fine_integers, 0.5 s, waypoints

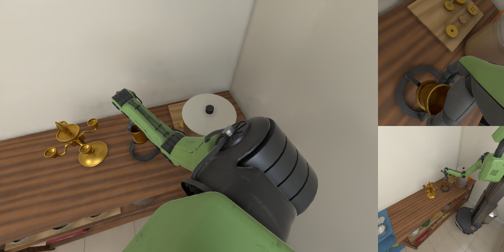R 560 -219 179, 18 46 -87, -40 -77 -49, 65, tips 14 4 125, 24 85 125, 6 84 125, -10 42 56. Base. Camera 96 -54 838, 35 -44 -83, -78 -63 0
56002,-21879,17868,-25551,6020,-983,6504,1446,442,12451,2362,8462,12509,592,8430,12489,-1031,4229,5645,0,0,0

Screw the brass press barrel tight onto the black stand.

56086,-21366,17906,-21576,16752,-4294,4874,1635,1656,12443,2338,8138,12505,604,8040,12467,-1030,4281,5590,-9,0,-8
